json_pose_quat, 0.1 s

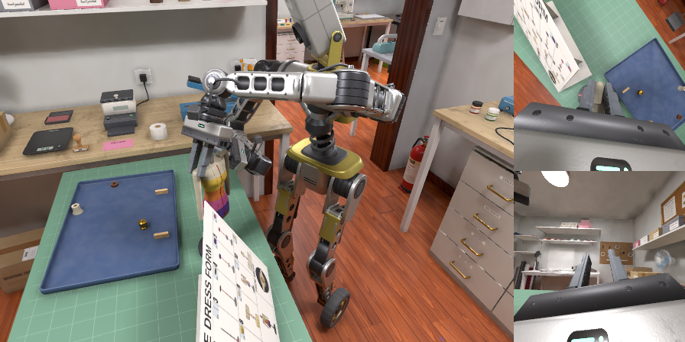R 368 -186 228, 72 -40 57, -60 -77 22, 32. L 573 8 316, 49 8 -87, 17 -99 0, 17. Base. Camera 948 556 751, -60 -57 -56, -68 73 0
{"right": {"position": [0.368, -0.186, 0.228], "rotation": [0.335, 0.462, -0.053, 0.819], "gripper": 0.032}, "left": {"position": [0.573, 0.008, 0.316], "rotation": [0.021, -0.964, -0.081, -0.254], "gripper": 0.017}, "base": [0.000, 0.000, 0.000]}

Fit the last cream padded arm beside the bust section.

{"right": {"position": [0.368, -0.187, 0.228], "rotation": [0.335, 0.461, -0.053, 0.820]}, "left": {"gripper": 0.031}}
